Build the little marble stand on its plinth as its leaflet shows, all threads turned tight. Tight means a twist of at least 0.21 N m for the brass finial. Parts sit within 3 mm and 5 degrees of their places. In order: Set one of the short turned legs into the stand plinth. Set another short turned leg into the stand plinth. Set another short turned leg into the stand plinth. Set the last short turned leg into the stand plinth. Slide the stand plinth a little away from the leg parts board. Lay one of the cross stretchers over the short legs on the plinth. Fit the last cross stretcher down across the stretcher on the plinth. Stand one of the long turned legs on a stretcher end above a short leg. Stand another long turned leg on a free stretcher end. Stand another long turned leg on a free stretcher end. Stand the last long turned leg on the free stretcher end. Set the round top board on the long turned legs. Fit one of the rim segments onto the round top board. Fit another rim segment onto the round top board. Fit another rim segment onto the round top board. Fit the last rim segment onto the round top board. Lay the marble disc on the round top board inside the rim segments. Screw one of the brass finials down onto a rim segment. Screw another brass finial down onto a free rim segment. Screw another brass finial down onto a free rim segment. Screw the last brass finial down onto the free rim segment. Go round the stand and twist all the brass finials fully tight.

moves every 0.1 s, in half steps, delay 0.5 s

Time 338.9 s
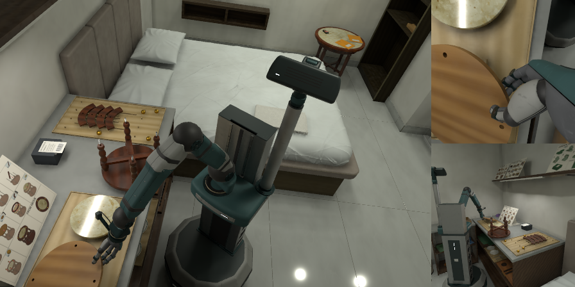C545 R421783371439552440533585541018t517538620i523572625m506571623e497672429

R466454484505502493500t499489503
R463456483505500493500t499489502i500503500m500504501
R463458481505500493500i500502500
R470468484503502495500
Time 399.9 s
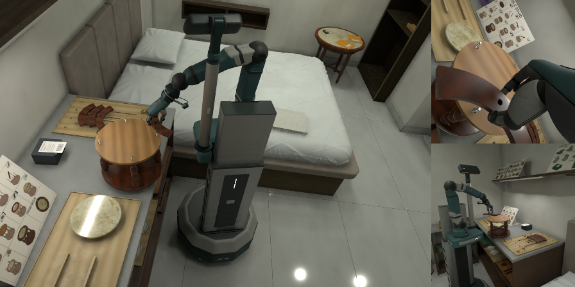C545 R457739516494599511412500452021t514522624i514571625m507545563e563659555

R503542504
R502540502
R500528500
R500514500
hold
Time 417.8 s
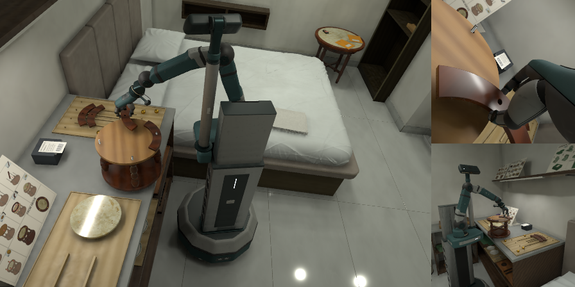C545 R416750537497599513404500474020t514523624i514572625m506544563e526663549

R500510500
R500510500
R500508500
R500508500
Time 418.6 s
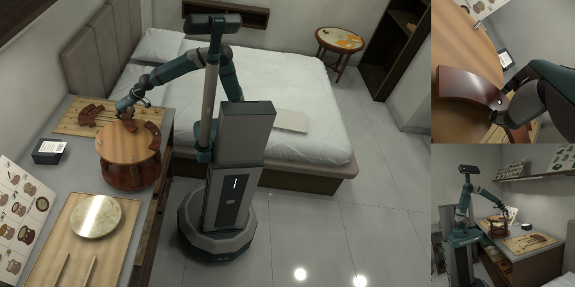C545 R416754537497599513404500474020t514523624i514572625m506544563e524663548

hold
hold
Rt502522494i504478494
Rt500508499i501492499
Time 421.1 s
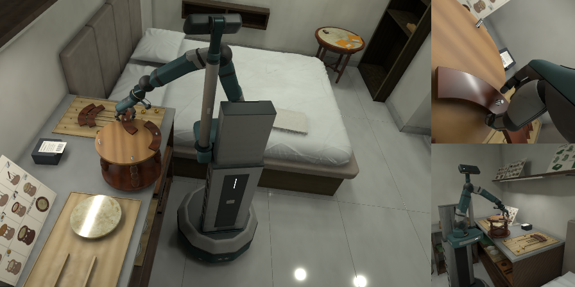C545 R417753537495599512403498474035t515513625i515581625m506544574e526663549

R522510485483506526500
R515524488487504520500
R507530491491502511500
R501526494
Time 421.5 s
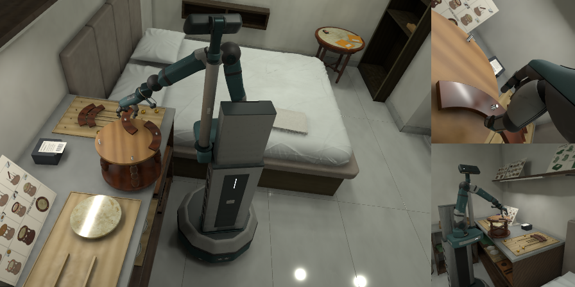C545 R420748534478598504404480481033t515514624i515580625m506544574e537660549

R494516489500498500500
R487506480500496500500
R479502464500492500500
R469500452500490500500
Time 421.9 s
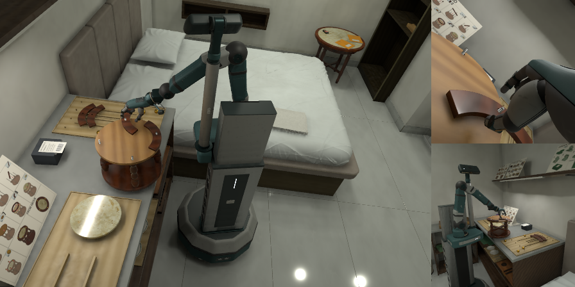C545 R423750531462592495408462488033t515514624i515579625m506544574e538660549

R459500447500490500500
R451500452500492500500
R443500467
R437500484
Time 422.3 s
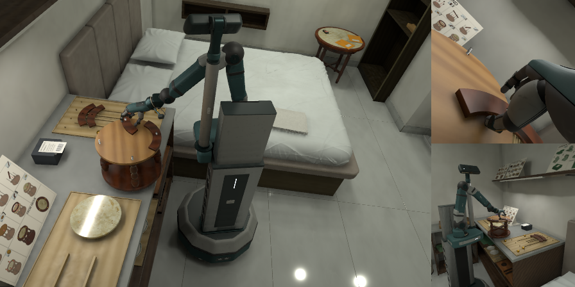C545 R421753528461592494409461487033t515514624i515579625m506544574e534661548

R441500498498502500500
R451500509498504502500
R467500513500504502500
R479500511t501501500
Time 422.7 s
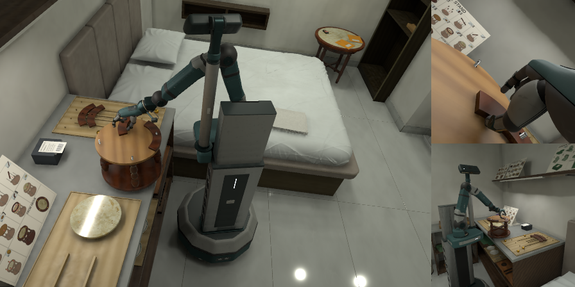C545 R413753518462592492410461481033t515514624i515579625m506544574e525663545

R485500508
R489500508500502500500
R493500505
hold
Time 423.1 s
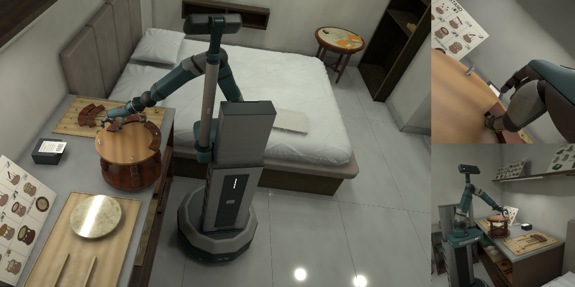C545 R401753518462592492410461483032t515514624i515579625m506544574e517666544

Rt499500500
hold
hold
R506496497
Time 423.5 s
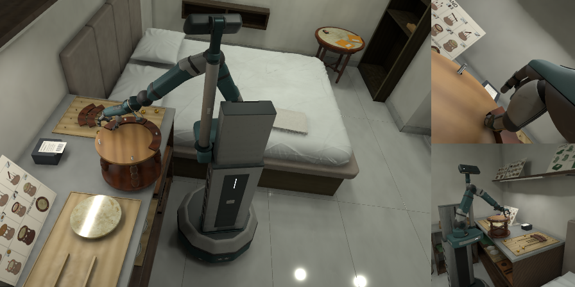C545 R398753519462592493409461484032t516515624i515579625m506544574e516667544

R509490493500498500500
R509474493
R505462495
R504464497
R502476500
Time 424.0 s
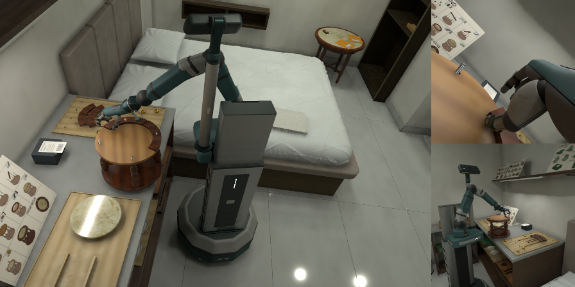C545 R398753519462592493409461483032t515515624i515579625m506544574e516667544

R500488500
R500494500
hold
hold
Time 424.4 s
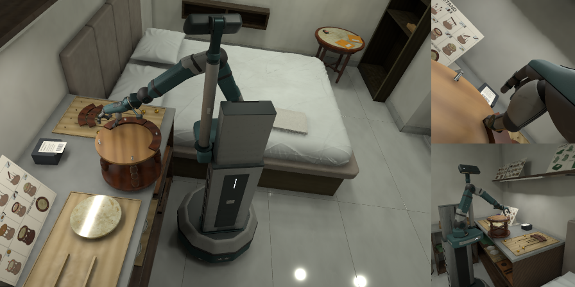C545 R400747518462592493409461483032t515515624i515579625m506544574e520665545

B500500501
B500500505
B501500512
B502500521
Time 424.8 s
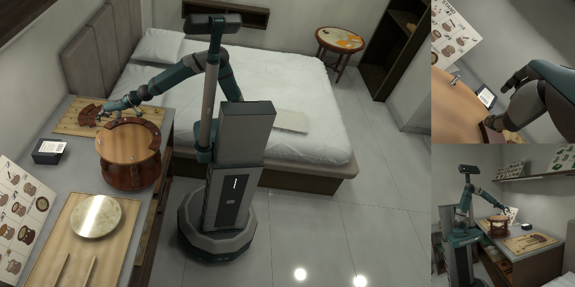C545 R400745518462592493409461483032t515515624i515579625m506544574e521665545

R500500498 B503500530
B504500538
R502500498 B505500546
B505500554
B506500561
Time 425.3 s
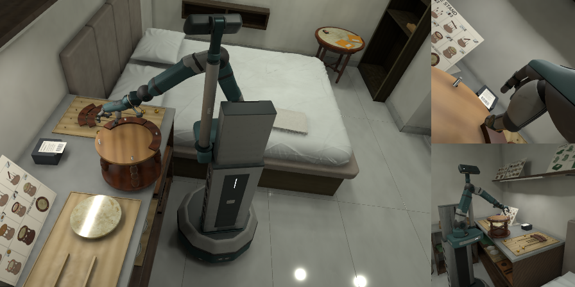C545 R400745515462592492410461481032t515515624i515579625m506544574e520665544

B506500566
R500500500 B507500571
B507501576
R502500498 B508501581
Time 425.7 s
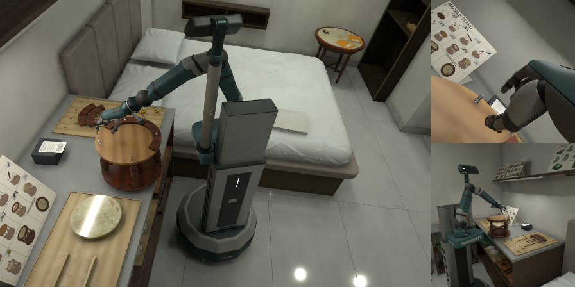C545 R403745499463592487413461470032t515515624i515579625m506544574e519665542

B508501583
B509501585
B509501586
B508501586
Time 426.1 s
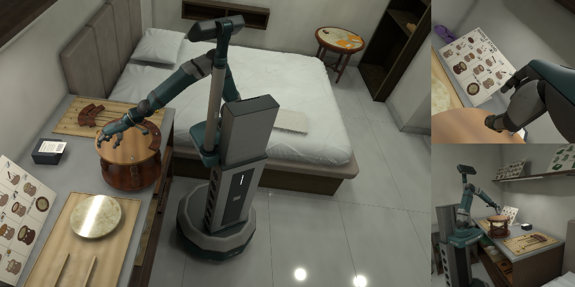C545 R413745472467592481420461454032t515515624i515579625m506544574e518665537

B508501585
B508501583
B508501582
B507501578
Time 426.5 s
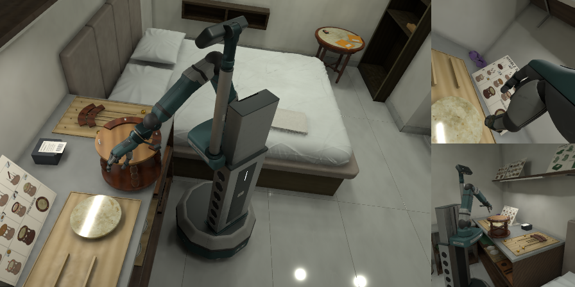C545 R432745443472592473434461436032t515515624i515579625m506544574e518665531

B507501573
B507501567
B506500561
B505500555
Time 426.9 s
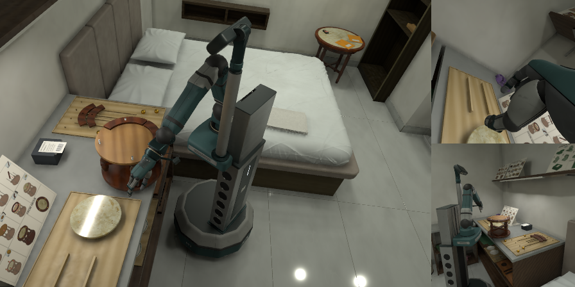C545 R461745417481592466454461420032t515515624i515579625m506544574e519665526

B504500548
R500498500 B504500541
B503500532
R498500500 B502500524
